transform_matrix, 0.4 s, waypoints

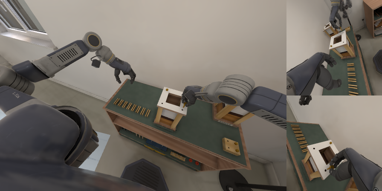R 462 -49 351, -1 0 -100, 86 51 -1, 6, tips 15 34 124, 25 56 126, 6 55 126, -10 43 56, -22 42 51. L 446 300 383, 0 1 -100, -48 88 1, 50, tips 15 -14 125, 24 -79 126, 6 -79 125, -10 -40 66, -21 -39 59. Base. Camera 104 33 753, 59 27 -76, 41 -91 0
right matrix: -0.515 0.857 -0.011 0.462 0.857 0.515 -0.001 -0.049 0.005 -0.010 -1.000 0.351; gripper: 0.006; thumb: 0.015 0.034 0.124; index: 0.025 0.056 0.126; middle: 0.006 0.055 0.126; ring: -0.010 0.043 0.056; little: -0.022 0.042 0.051
left matrix: -0.880 -0.475 -0.001 0.446 -0.475 0.880 0.006 0.300 -0.002 0.005 -1.000 0.383; gripper: 0.050; thumb: 0.015 -0.014 0.125; index: 0.024 -0.079 0.126; middle: 0.006 -0.079 0.125; ring: -0.010 -0.040 0.066; little: -0.021 -0.039 0.059
base: 0.000 0.000 0.000

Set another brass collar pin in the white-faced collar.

right matrix: -0.516 0.857 -0.012 0.461 0.857 0.516 0.001 0.049 0.007 -0.010 -1.000 0.347; gripper: 0.000; thumb: 0.018 0.053 0.118; index: 0.022 0.046 0.122; middle: 0.005 0.046 0.121; ring: -0.010 0.044 0.055
left matrix: -0.880 -0.476 -0.001 0.445 -0.476 0.880 0.005 0.300 -0.002 0.005 -1.000 0.383; gripper: 0.051; index: 0.024 -0.080 0.126; middle: 0.006 -0.080 0.125; ring: -0.010 -0.041 0.065
base: 0.000 0.000 -0.001
